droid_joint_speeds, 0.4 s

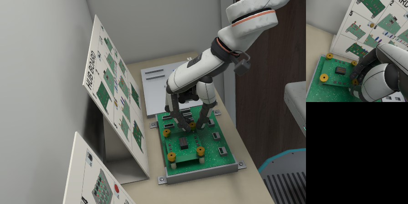R joints -34 -6 123 -52 49 60, 521 213 68, 2 3 -100, 97 -23 1, 11, tips 22 51 177, 34 81 178, 9 84 177, -14 58 86, -31 58 77. Torso joints 393. Camera 528 809 561, 11 -82 -57, -99 -2 -17

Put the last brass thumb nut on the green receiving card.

[0.00, 0.01, 0.01, -0.01, -0.02, 0.02, 1.00, 0.000, 0.000, 0.000, 0.000, 0.000, 0.000, 0.000, 0.000, 0.000, 0.000, 0.000, 0.000, 0.000, 0.000, 0.000, 0.000]
